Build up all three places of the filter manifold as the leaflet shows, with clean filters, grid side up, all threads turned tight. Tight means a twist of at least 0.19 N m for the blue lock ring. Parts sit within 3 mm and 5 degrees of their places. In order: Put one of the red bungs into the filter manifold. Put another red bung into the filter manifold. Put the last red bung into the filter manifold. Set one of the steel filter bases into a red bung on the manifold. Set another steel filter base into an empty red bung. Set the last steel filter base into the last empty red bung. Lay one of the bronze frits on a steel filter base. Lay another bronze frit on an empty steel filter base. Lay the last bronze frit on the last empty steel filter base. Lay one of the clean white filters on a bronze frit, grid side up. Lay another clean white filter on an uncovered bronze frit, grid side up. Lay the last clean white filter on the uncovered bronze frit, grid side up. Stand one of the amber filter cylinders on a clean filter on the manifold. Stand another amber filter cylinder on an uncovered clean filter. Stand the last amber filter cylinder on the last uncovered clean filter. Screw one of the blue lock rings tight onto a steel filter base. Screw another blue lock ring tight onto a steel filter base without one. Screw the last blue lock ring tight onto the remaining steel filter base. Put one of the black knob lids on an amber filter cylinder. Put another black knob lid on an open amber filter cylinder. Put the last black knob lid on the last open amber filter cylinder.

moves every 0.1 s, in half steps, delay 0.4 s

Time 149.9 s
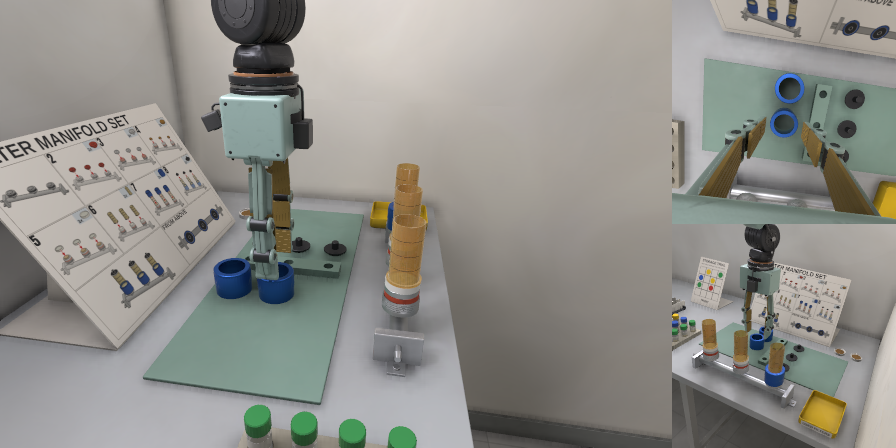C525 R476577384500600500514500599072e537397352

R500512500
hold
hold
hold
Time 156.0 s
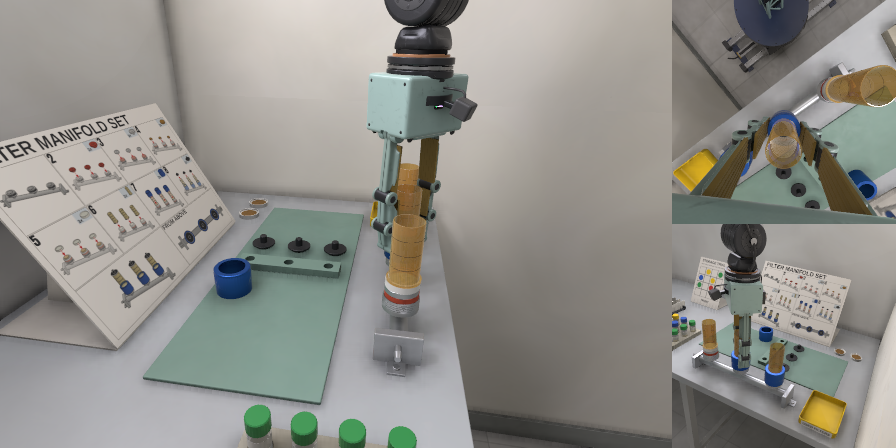C525 R527570392500600500417500445058e566378361

R499502499500584500500
R499502499500582500500
R499502499500582500500
R499502499500582500500
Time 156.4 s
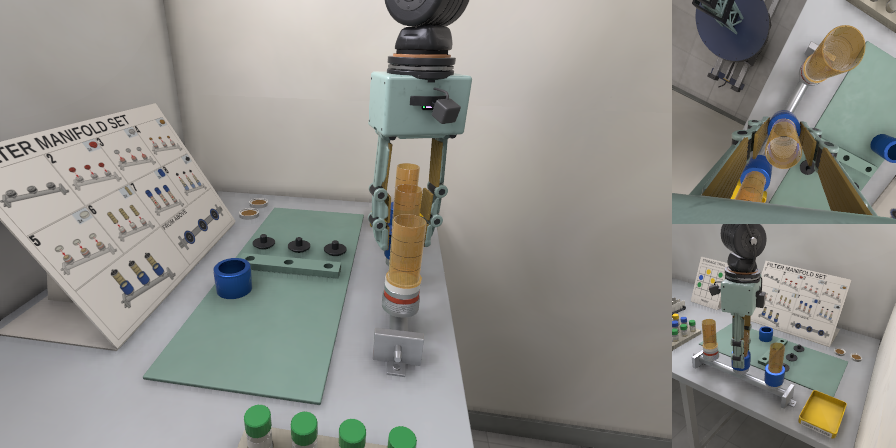C525 R528570392500600500400500495058e566378361

R497502500500580500500
R497502500500582500500
R497502500500582500500
R497502500500582500500
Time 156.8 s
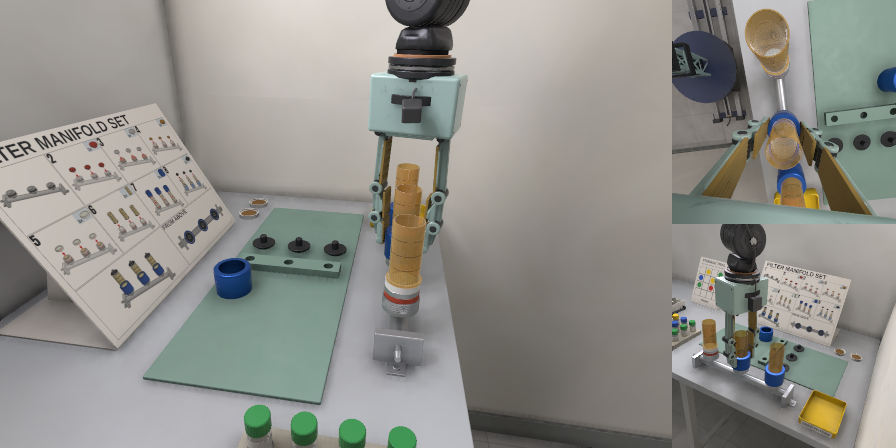C525 R528570392500600500416500554058e566378361

R497502500499582501500
R497500500499582501500
R496500501500582500500
R496500501500580500500
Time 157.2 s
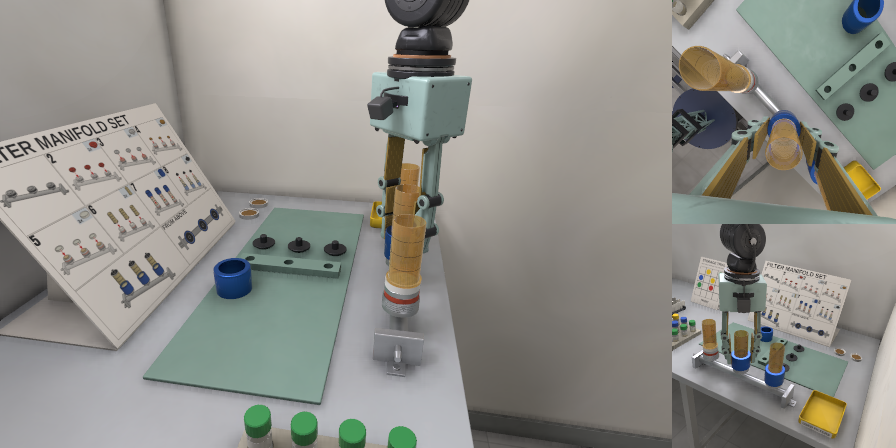C525 R528570391501600500462500592058e565378361

R496500501501580501500
R496500501501582501500
R497500503501582501500
R497500503501582501500
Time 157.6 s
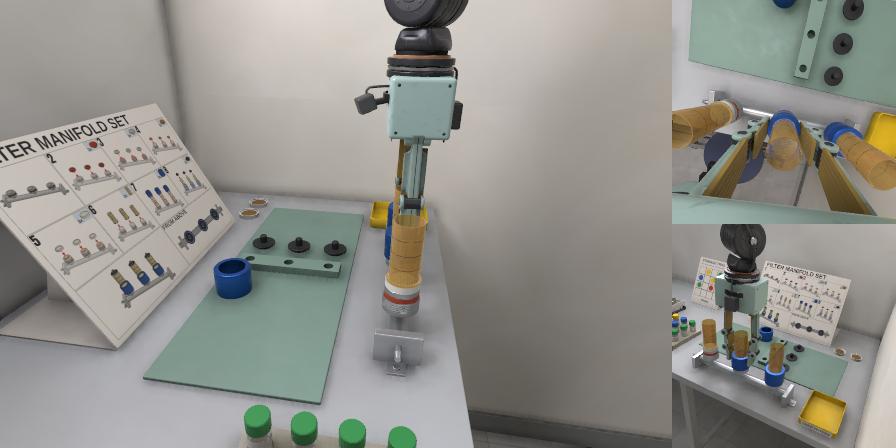C525 R528570391501600500521500598058e565378361

R497500503501582501500
R497500503501582501500
R497500503501582501500
R497500503501582501500
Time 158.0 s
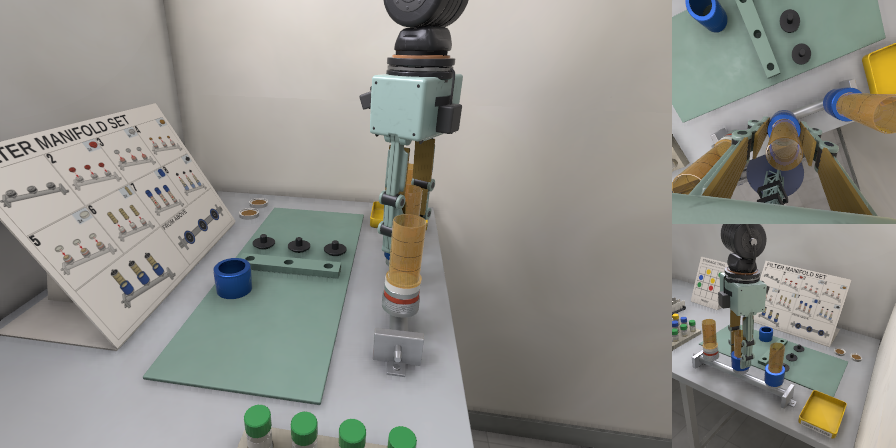C525 R528570391500600500573500568058e565378361

R497500503500582500500
R499500504500582500500
R499500504500582500500
R499498504501582499500
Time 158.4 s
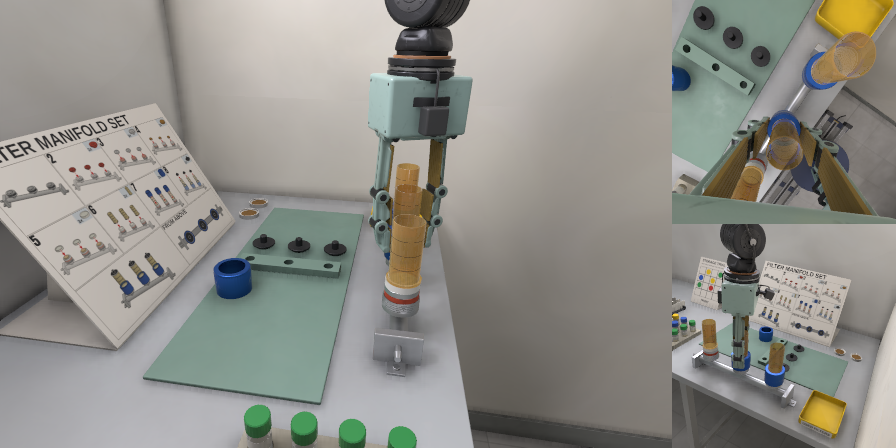C525 R528570391500600500599500513058e565378361

R500498503501582499500
R500498503501582499500
R500498503500582500500
R500498503500582500500
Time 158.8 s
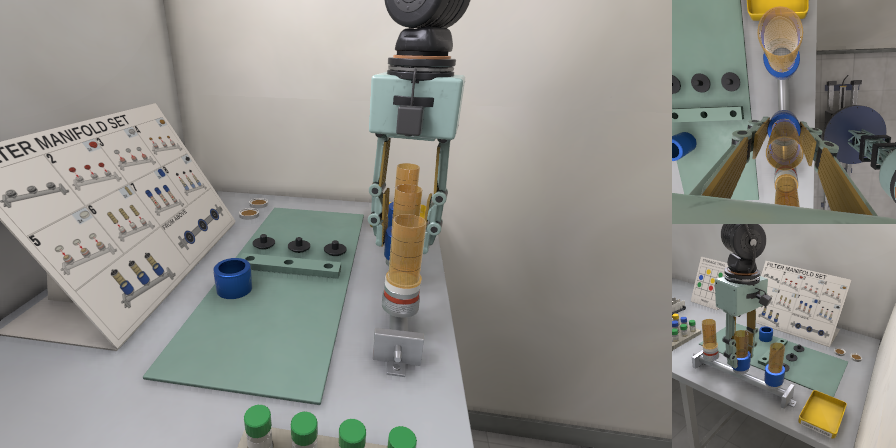C525 R528570391500600499589500454058e565378361

R500498503501580499500
R500498503501580499500
R501498501500582500500
R501498501501582501500
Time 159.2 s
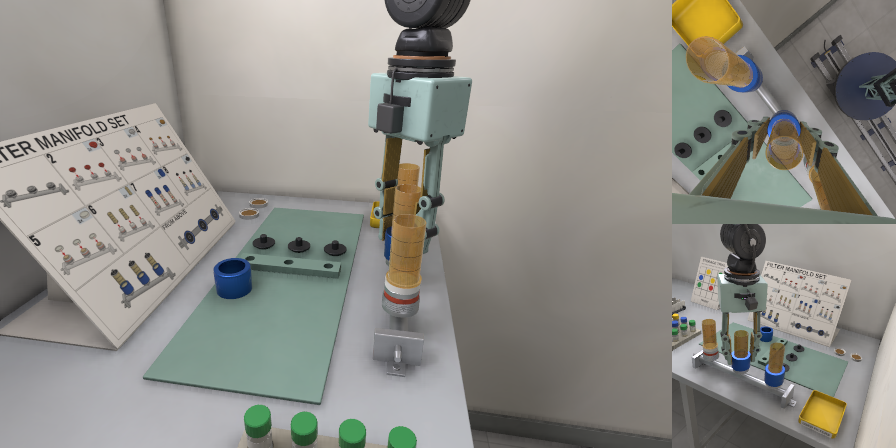C525 R527570391500600500546500411058e565378361

R501498501500576500500
R501498501500560500500
R501498501500540500500
R500498500500520500500
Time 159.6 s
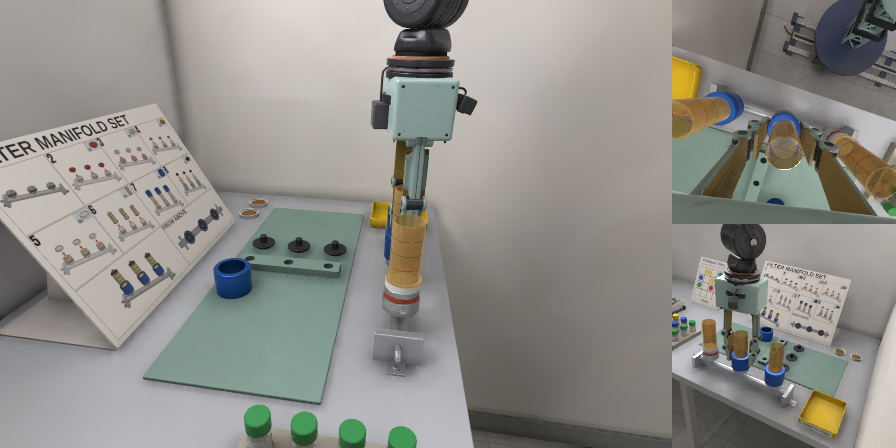C525 R527570391500600500487500401058e565378361

hold
hold
R500498500500500500512
hold
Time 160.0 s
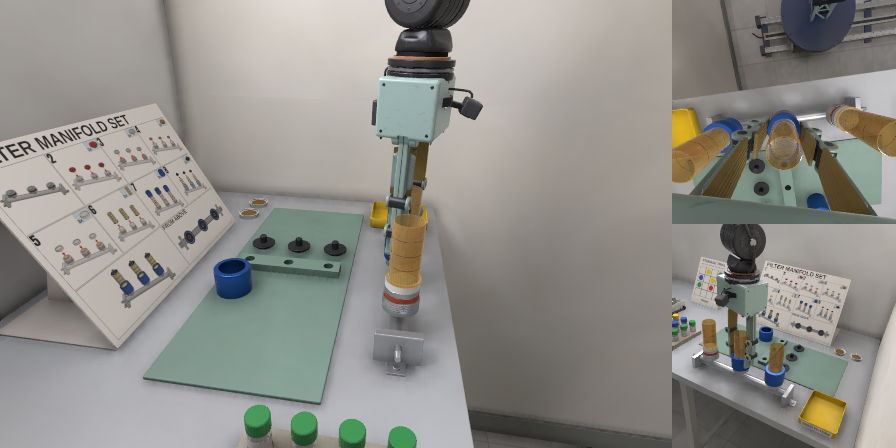C525 R527570391500600500456500410058e565378361

hold
hold
hold
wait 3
R500500500500498500500
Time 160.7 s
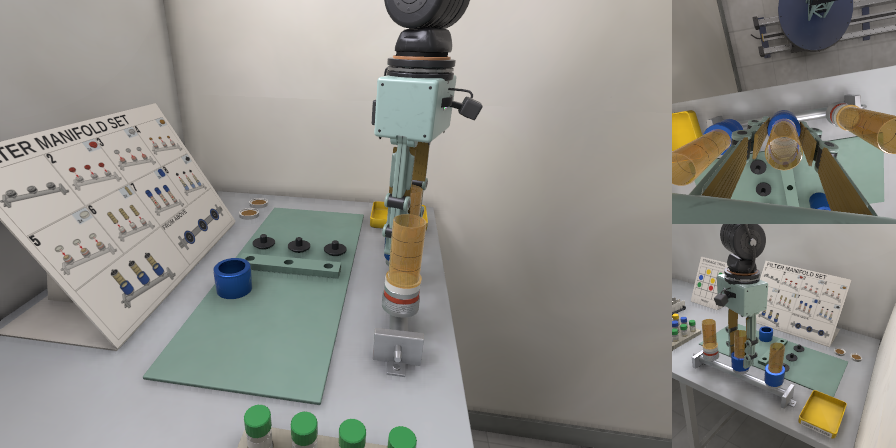C525 R527570391500600500456500410062e565378361

R501502499500486500500
R501502499500472500500
R501502499500450500500
R500502500500432500500
R500500500500422500500
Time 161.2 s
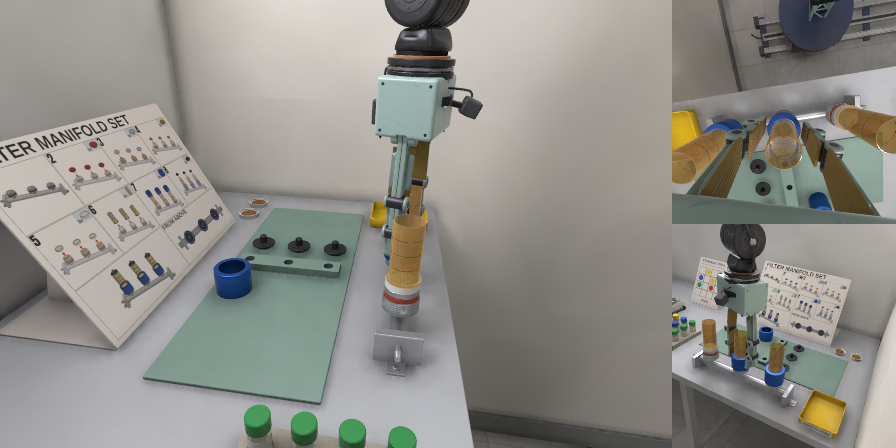C525 R527570391500600500460500408070e565378361

R500500500500420500500
R500500500500420500500
R500500500500420500500
R500500500500420500500
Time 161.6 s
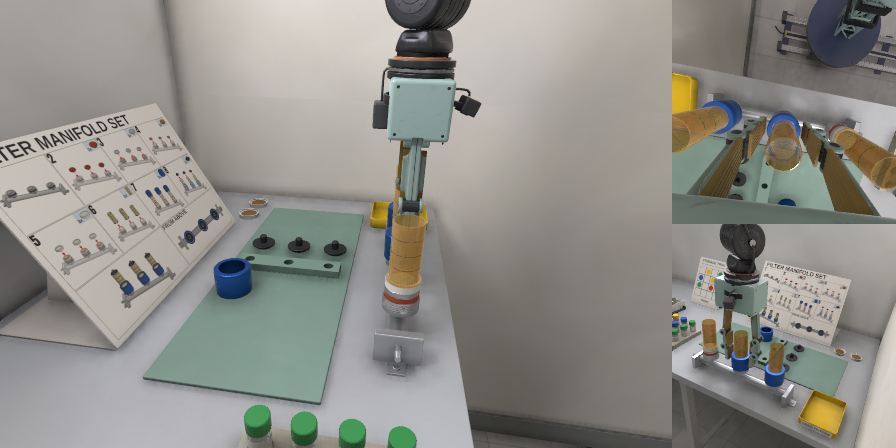C525 R528571391500600500505500400070e565378361

R500500500500420500500
R500500500500420500500
R500500500500420500500
R501500501500420500500
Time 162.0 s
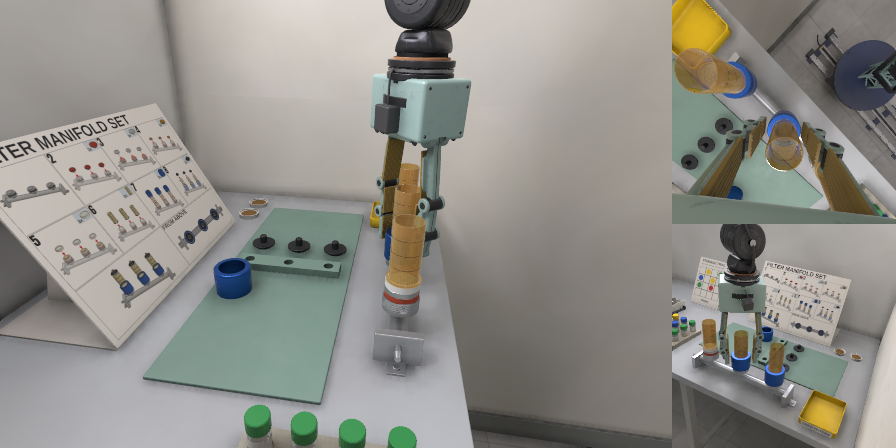C525 R528570391500600500561500421070e565378361

R500500500500420500500
R500500500500420500500
R500500500500420500500
R500500500500422500500
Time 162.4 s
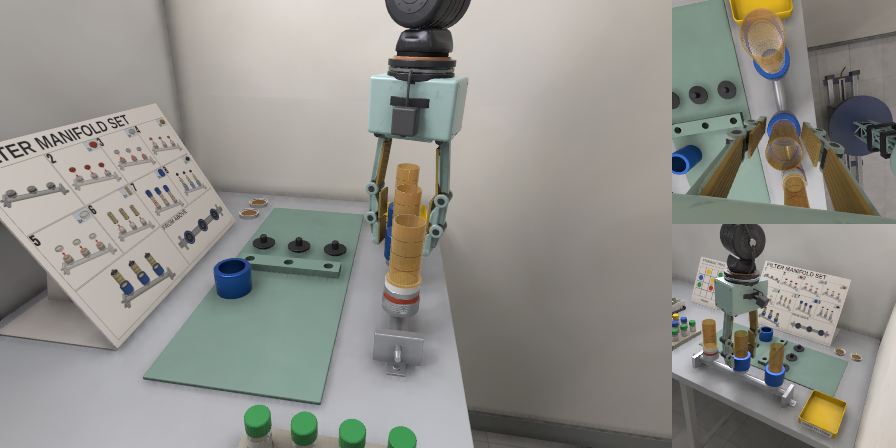C525 R528571391500600500595500469070e565378361

R500500500500422500500
R500500500500420500500
R500500500500420500500
R500500500500420500500
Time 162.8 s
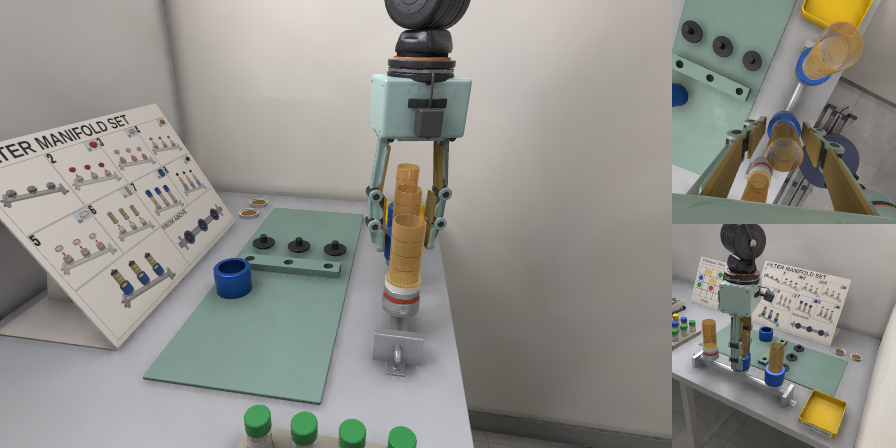C525 R528571391500600500596500529070e565378361

R500500500500420500500
R500500500500422500500
R500498500500434500500
R500500500501450501500
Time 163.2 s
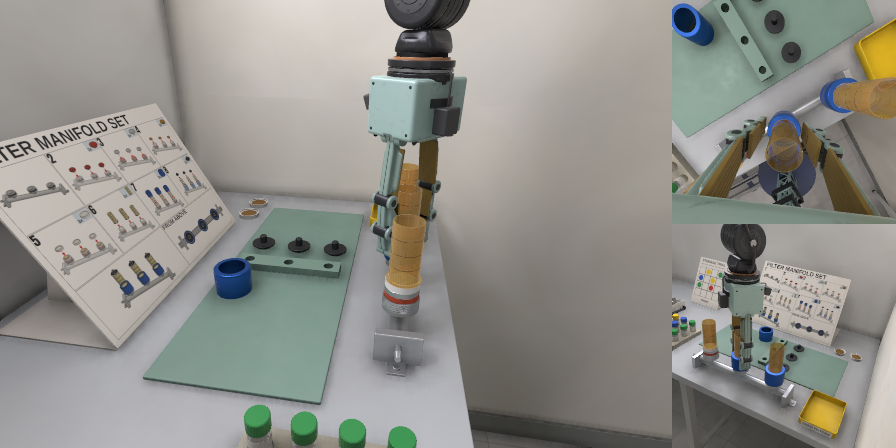C525 R528570391500600500563500578070e565378361

R500502500500470500500
R500500500
hold
hold
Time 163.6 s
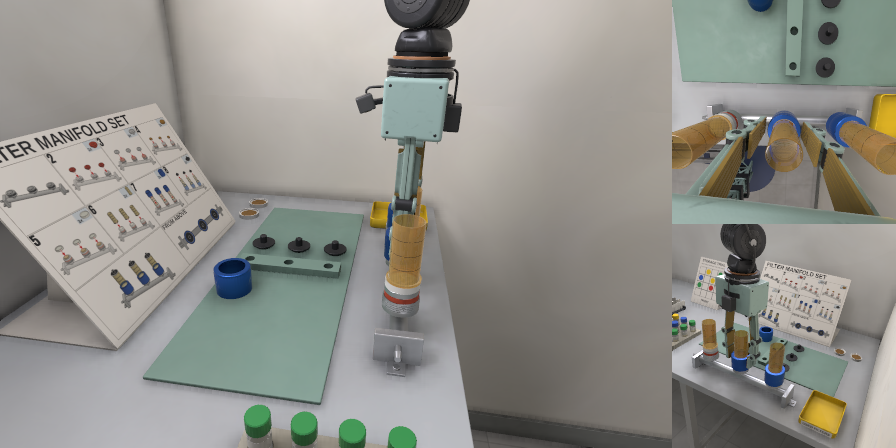C525 R528570391500600500518500598070e565378361

R500500500501500501481
hold
hold
hold
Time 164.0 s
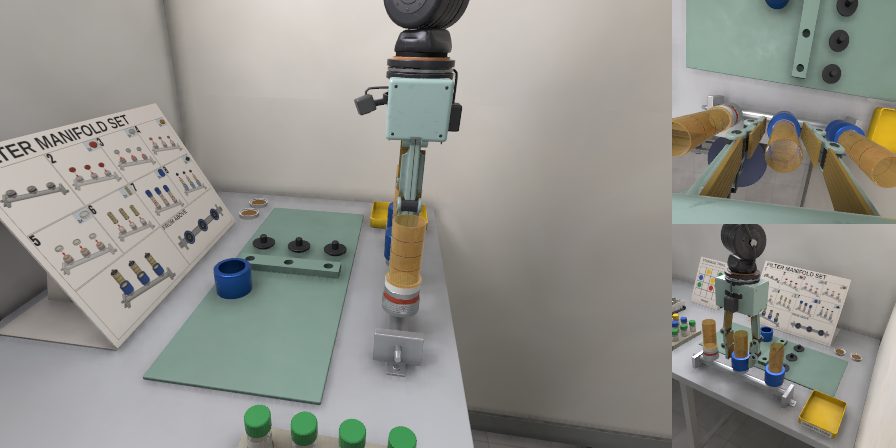C525 R528570391500600500513500599070e565378361

hold
hold
R500500500499502499500
R500500500499520499490
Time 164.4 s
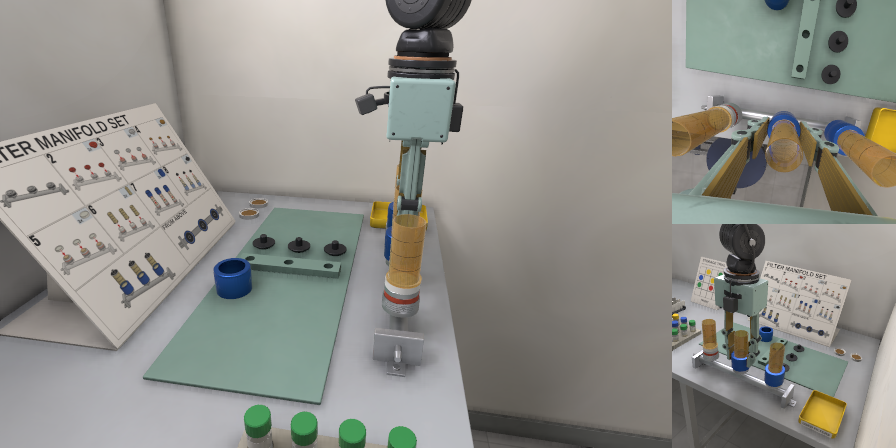C525 R528570391500600500513500599058e565378361

R500500500500542500500
R500500500500562500500
R500500500500576500500
R500500500500582500500
R500500500500582500500
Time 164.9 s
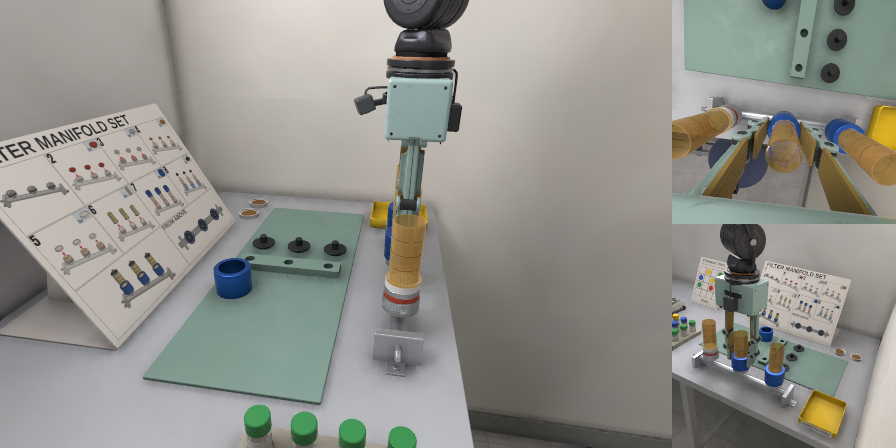C525 R528570391500600500523500597058e565378361

R500500500500582500500
R500500500500582500500
R500500500500582500500
R500500500500582500500
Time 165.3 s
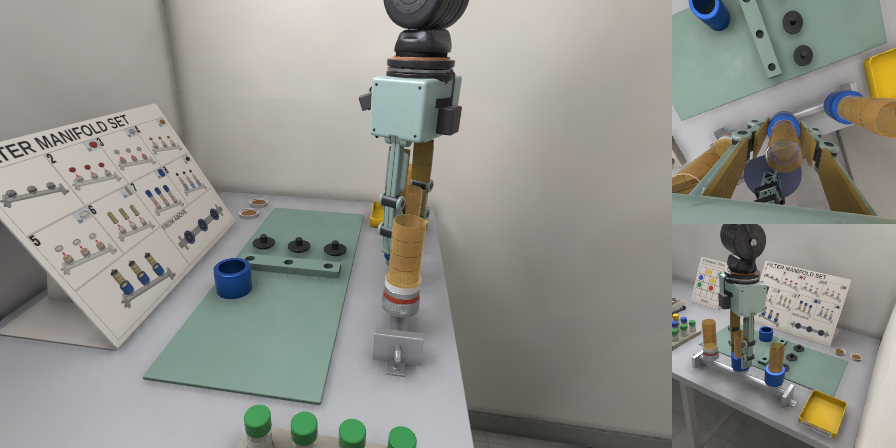C525 R528570391500600500572500570058e565378361

R500500500500582500500
R500500500500582500500
R499500499500582500500
R499498499500582500500
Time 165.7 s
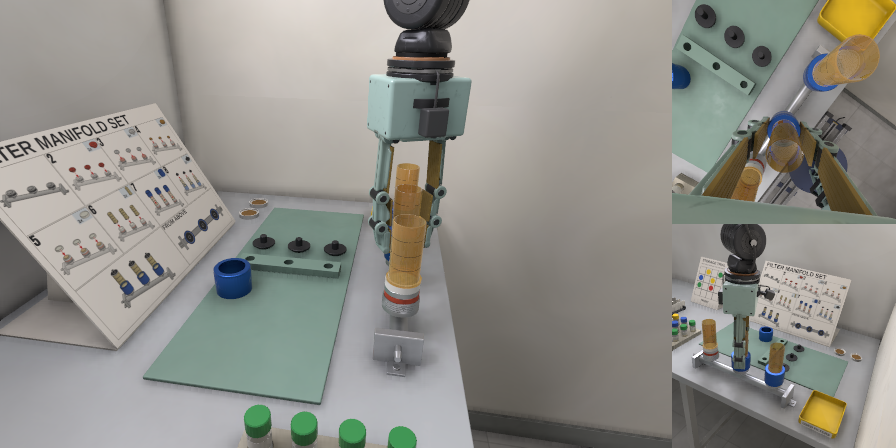C525 R528571391500600500597500523058e565378361

R499498499500582500500
R500498500500582500500
R500498500500582500500
R499498499500582500500
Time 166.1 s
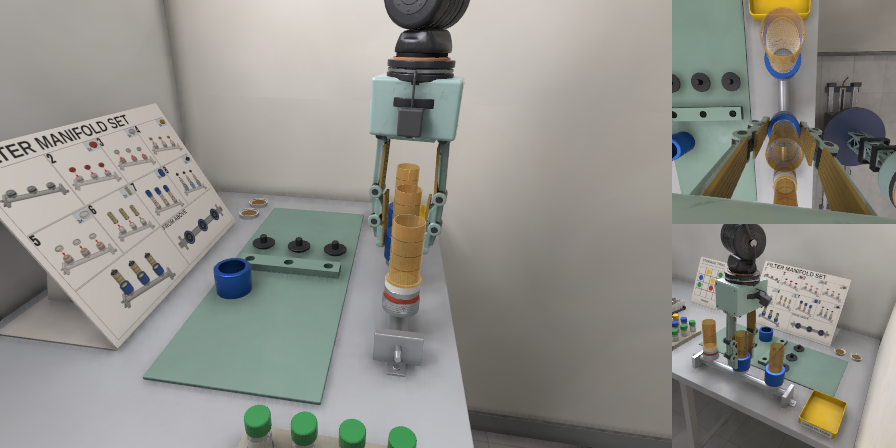C525 R528571391500600500589500455058e565378361

R499498499500582500500
R499498499500582500500
R500498500500582500500
R500498500500580500500
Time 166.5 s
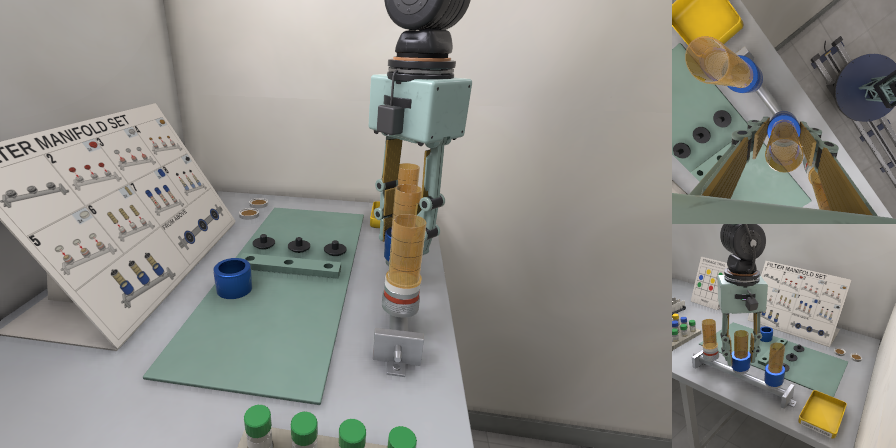C525 R528571391500600500547500412058e565378361

R500498500500568500500
R499498499500552500500
R500498500500530500500
hold
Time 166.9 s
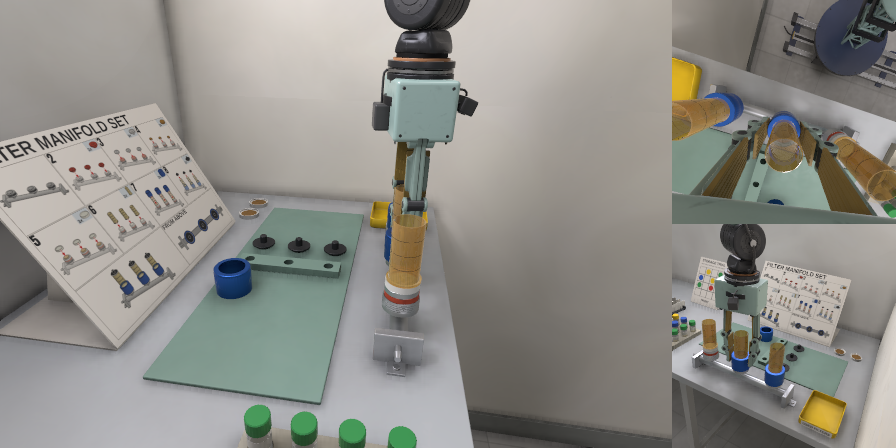C525 R528571391500600500487500401058e565378361

hold
hold
hold
R500496500
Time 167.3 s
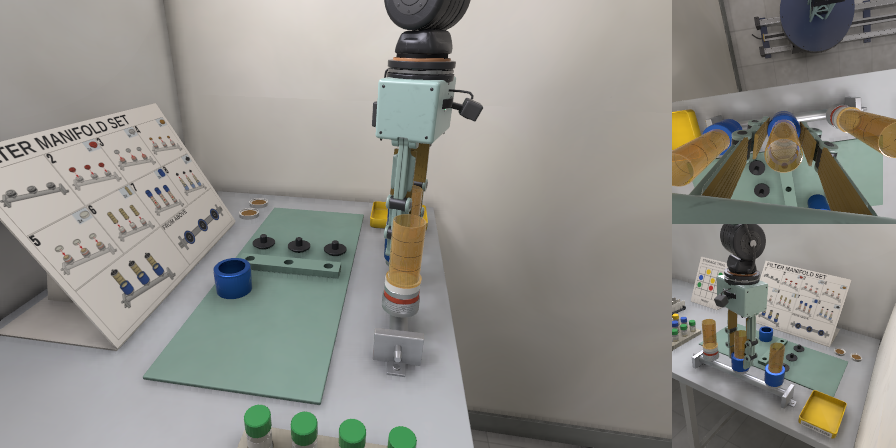C525 R528571391500600500456500410058e565378361

hold
hold
R500496500500500500512
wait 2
R500498500
R500502500500494500500
R500502500500480500500
